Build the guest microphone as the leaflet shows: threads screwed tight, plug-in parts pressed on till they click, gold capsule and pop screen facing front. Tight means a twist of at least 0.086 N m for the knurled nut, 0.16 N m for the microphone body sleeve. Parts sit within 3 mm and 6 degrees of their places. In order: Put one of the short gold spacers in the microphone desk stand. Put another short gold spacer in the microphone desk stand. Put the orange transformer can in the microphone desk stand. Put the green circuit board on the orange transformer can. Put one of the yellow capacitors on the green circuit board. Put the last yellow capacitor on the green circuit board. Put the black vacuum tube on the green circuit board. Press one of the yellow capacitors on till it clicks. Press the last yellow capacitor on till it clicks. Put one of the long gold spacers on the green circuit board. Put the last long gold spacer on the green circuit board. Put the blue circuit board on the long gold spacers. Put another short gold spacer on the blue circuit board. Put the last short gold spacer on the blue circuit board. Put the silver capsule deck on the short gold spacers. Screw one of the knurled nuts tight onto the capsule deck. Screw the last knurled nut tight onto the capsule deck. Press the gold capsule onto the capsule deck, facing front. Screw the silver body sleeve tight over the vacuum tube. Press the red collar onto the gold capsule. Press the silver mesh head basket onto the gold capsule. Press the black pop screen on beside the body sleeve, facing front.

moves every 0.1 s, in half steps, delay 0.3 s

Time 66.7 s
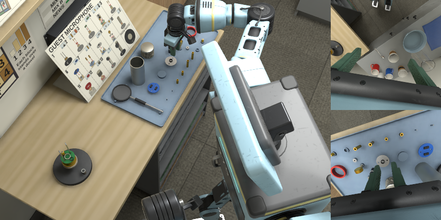C561 R510838516500600500452500413025e585772498 L496757305501600500526500403110e527738244

R584532592e518510489
R577536583e506514494
R566536571e498516499
R545534550
R526530531
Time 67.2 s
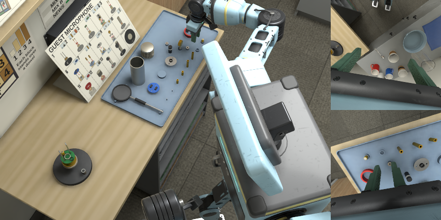C561 R532846541500600500452500413025e592775494 L497757305500600500526500403110e527738244

R510518514501500498500
hold
R498500499
hold
R500502500
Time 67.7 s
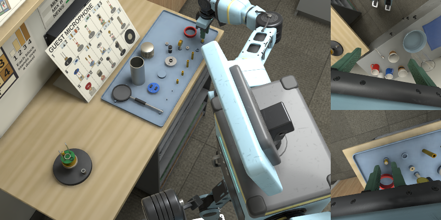C561 R539853549500600500452500413025e590778494 L497757305500600500526500403110e527738245

R497516501
R497532501
R497540501
R497538501
R500530500
R500520500
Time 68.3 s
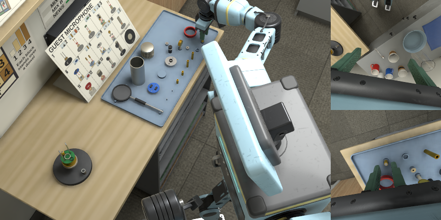C561 R539857550500600500451500413025e589780495 L497757305500600500526500403110e527738245

hold
R500502500
R500500500500500500475
hold
hold
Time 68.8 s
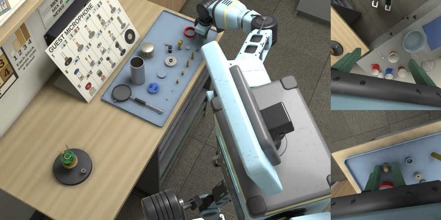C561 R539863550500600500451500413025e588783495 L497757305500600500526500403110e527738245

hold
hold
hold
R500484500
R497466495
R478452470
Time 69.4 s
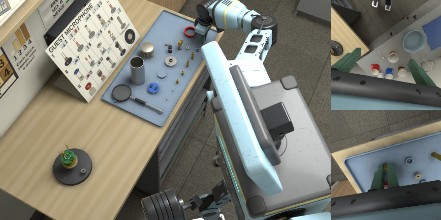C561 R539863550500600500451500413008e588783495 L497757305500600500526500403110e527738245

R453444443e519476493
R435444421
R426452409
R421460406
R419462403e482492511
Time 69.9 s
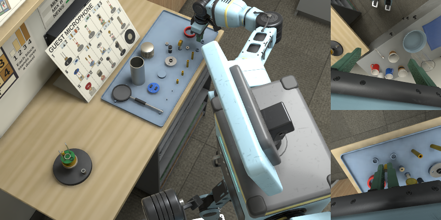C561 R530850539500600501451501413008e591777494 L497757305500600500526500403110e527738245

R419464403e470498516
R419466403e460498519
R417468403500500500500e449498524
R420470401e437498526
R420470401e426498527
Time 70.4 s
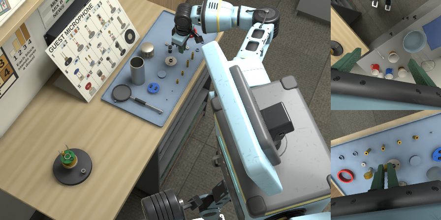C561 R509840512500600500451500413008e585773498 L497757305500600500526500403110e527738245

R418470401e414500525
R418470401
R417470403
R419470403499500502500
R420472401
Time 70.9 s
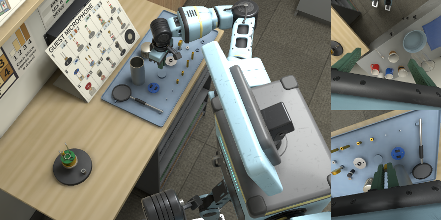C561 R488832484500600500451501413008e563773504 L497757305501600500526500403110e527738245

R420474401
R418472401
R418472401
R420474401
R421474399e383474446
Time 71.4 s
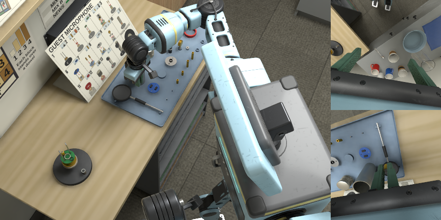C561 R467824457500600500451500413008e529768503 L497757305500600500526500403110e527738245

R419474399
R418472401
R421478399
R420478401
R418478401e417478403
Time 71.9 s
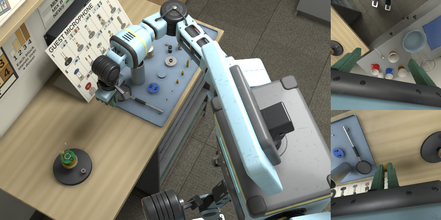C561 R445817430501600500451500413008e498762487 L497757305500600500526500403110e527738245

R418480401501500503500e426478397
R418482401e434486389
R426492409e446496393
R434496418e460498401
R453510443e473506425
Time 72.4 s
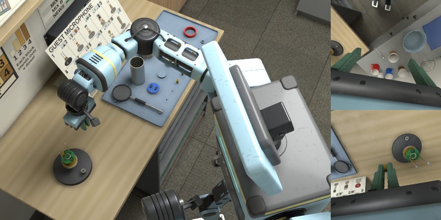C561 R424812402501600501451501413008e476757459 L497757305501600500526500403110e527738245

R469514465
R485510487
R496508499
hold
hold
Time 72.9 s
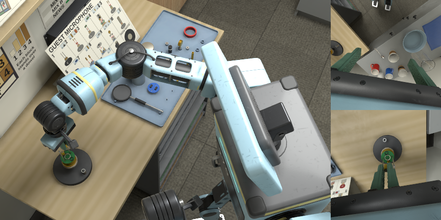C561 R413814387500600500451500413008e469758441 L497757305500600500526500403110e527738245

R500516500
R500534500
R499550502
R499560502
R500566500
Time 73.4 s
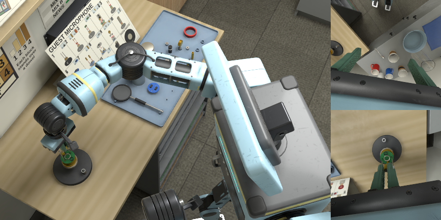C561 R413818388500600500451500413008e469760441 L497757305500600500526500403110e527738245

R500564500
R500552500e499518497
R500538500
R498518499
R500506500
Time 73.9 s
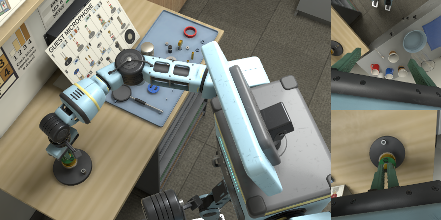C561 R413834388500600500451500413008e469768441 L496757305500600500526500403110e527738245

hold
hold
R502504501
R503508499
R503510499
R500508500
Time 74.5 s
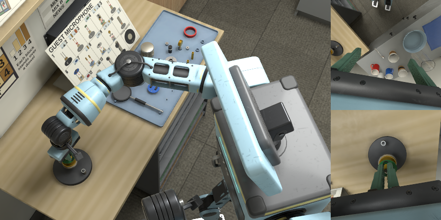C561 R413836388500600500451500413008e469769441 L497757305500600500526500403110e527738245

R500506500
R500504500
hold
hold
hold
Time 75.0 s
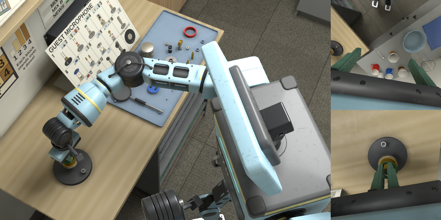C561 R413838388500600500451500413008e469770440 L497757305500600500526500403110e527738245

R500500500500500500510
R500500500500500500509
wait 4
R500474500
R500448500
R500428500
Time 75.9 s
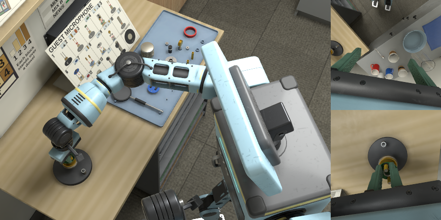C561 R413838388500600500451500413017e469770440 L497757305500600500526500403110e527738245

R502424501
R500416500e504456501
R505420506500498500500
R524450537500488500500
R546484575501478498500
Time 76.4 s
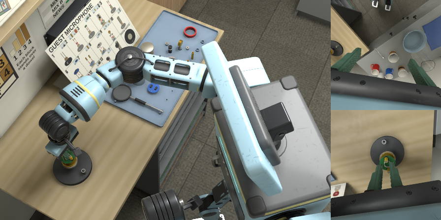C561 R413822388500600500451500413017e469761442 L497757305500600500526500403110e527738245

R559502600501472498500
R564508608498468499500
R567512607498466499500e564506608
R568512605501466498500e572506598
R569514608501466498500e578512592
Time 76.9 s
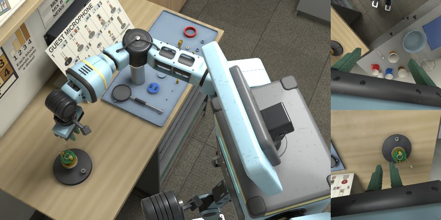C561 R423814405500600500467500406017e479759464 L496757305500600500526500403110e527738245

R567514607501466498517
R568518610501466498500
R567514607500466500500
R567514607501468498500
R567514607501468498500
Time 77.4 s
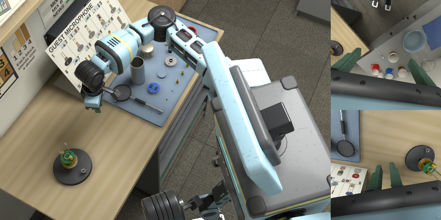C561 R441817434500600500499500400026e501763489 L496757305501600500526500403110e527738244

R565516606501466498500
R567516607501466498500
R568516605501466498500
R568518605500468500500e601520517
R567520607500468500500e598522510
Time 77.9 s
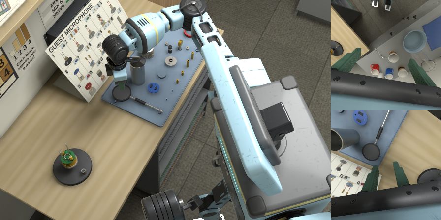C561 R458821463500600500530500405034e529768503 L497757305500600500526500403110e527738244

R566520605500466500500e589518503
R566524605501466498500e580512498
R564526604501468498500e571508495
R564528604500468500500e563506493
R564532602500466500500e557506491
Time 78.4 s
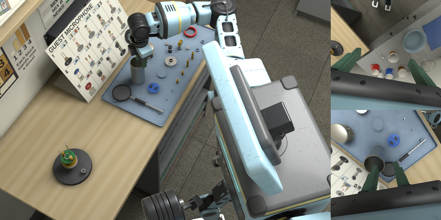C561 R476826493499600500558500418034e555772505 L497757305500600500526500403110e527738245

R565538600502466501500e545508491
R561544599502468501500
R553552586500474500500
R543556568500478500500
R527550542502486501500
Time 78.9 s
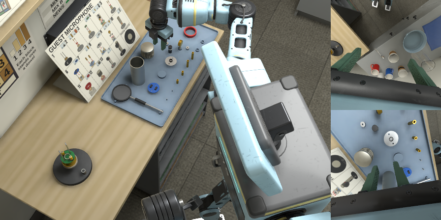C561 R492835521500600500580500439034e569774503 L497757305500600500526500403110e527738245

R512542521502494501500
R502524507
hold
hold
hold
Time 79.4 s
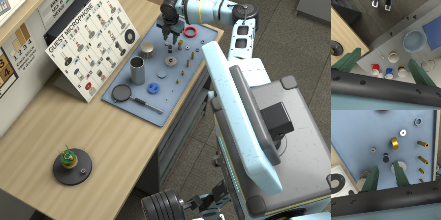C561 R501848535500600500587500451034e569776503 L497757305500600500526500403110e527738245

R501518498
R499536496e494514500
R499542497
R498538499
R500530500
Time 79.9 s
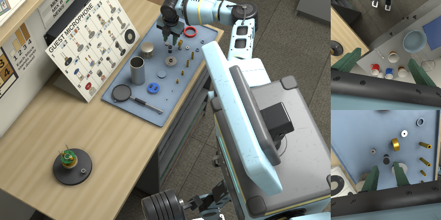C561 R501851534500600500587500451034e569777503 L497757305500600500526500403110e527738245

R500520500500498500500
R500510500
hold
hold
R500500500500500500466
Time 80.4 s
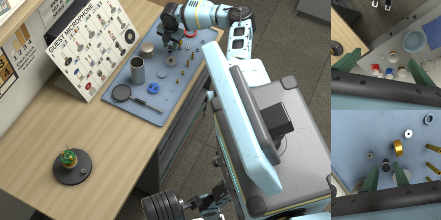C561 R500859534500600500588500452034e567778503 L497757305500600500526500403110e527738245

hold
hold
hold
hold
hold
R500488500
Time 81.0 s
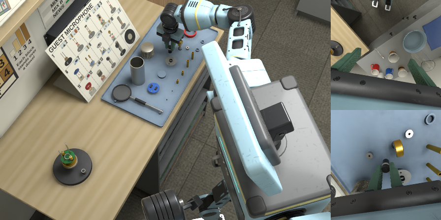C561 R500859534500600500588500452016e567778503 L497757305500600500526500403110e527738245

R499472497
R493444483e515490498
R484420464e518486497
R473418439e511484499
R463430417e499486502
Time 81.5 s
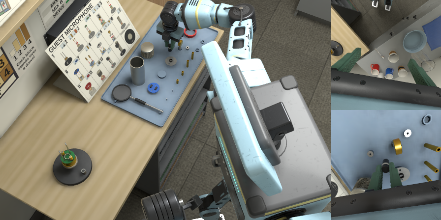C561 R500853533500600500588500452016e569777503 L497757305500600500526500403110e527738245

R455440402e488488505
R453452395e475492507
R452462393e464496508
R451466390500502500500e453496508
R449470390e441494509
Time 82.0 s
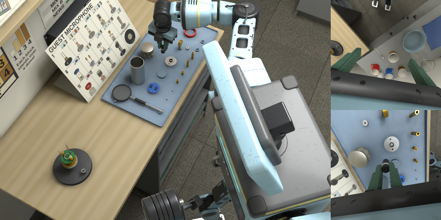C561 R490834510500600500588500452016e568773504 L497757305501600500526500403110e527738245

R448472391e432494508
R446472393
R443472394
R441474395
R438472397
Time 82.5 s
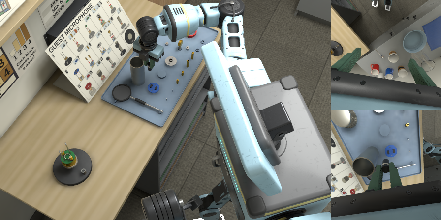C561 R477826480500600501587501451016e551772505 L497757305500600500526500403110e527738245

R435472400
R433472401
R428474402
R427474406
R426474408e397474440
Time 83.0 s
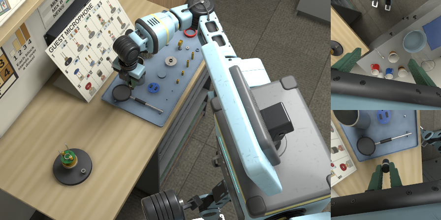C561 R461819452501600500587500451016e521766500 L497757305500600500526500403110e527738245

R422472408e402466431
R420470408e408472425
R419474412e415480419
R419476412e421482412
R418478413e429482404
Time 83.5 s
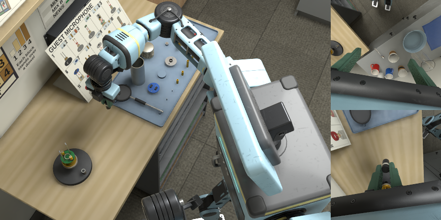C561 R441811426501600500587499451016e494759483 L497757305500600500526500403110e527738245

R416480413e436484396
R418484413
R425498420501500503500
R435506433
R455516456
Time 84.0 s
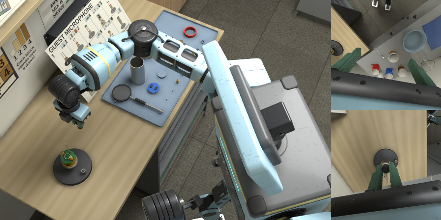C561 R419806402501600500587499451016e475755455 L497757305500600500526500403110e527738245

R474524477
R488518492
hold
hold
hold
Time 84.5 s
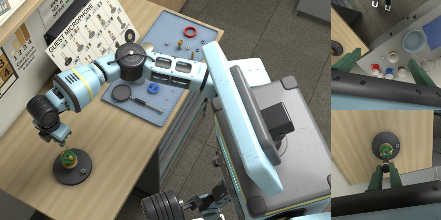C561 R408810390500600500587500451016e469758439 L497757305500600500526500403110e527738245

R500516500
R498534499
R498550499
R498558499e497522501
R500566500e497524501
R500562500
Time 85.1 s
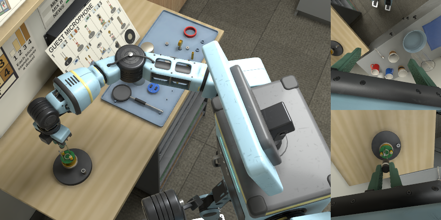C561 R408815390500600500587500451016e469761439 L497757305500600500526500403110e527738245

R500550500
R500538500
R500520500
R500506500
R500500500
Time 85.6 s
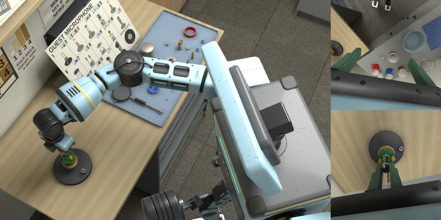C561 R408830390500600500587500451016e468767438 L497757305500600500526500403110e527738245

hold
hold
R502504501
R503510499
R503514499
R500512500
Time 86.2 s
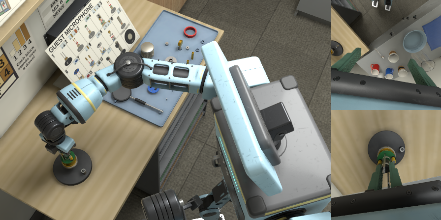C561 R408832390500600500587500451016e468768438 L497757305500600500526500403110e527738245

R500512500
R500514500
R500522500
R500528500
R499528502
